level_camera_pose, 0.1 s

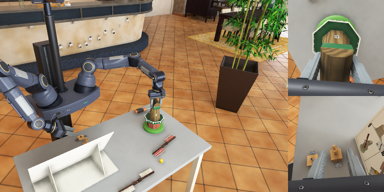R -374 855 954, 67 60 44, 52 3 -85, 36. L 125 819 1221, 0 100 1, -96 0 -27, 51. Base. Camera 1018, 3 52 85, 100 -5 0
R406714488567560544552503415036 L531705555500600501404500473051 B500500500

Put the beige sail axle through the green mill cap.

R408723490567556550560501420036 L531705555500600500404500473042
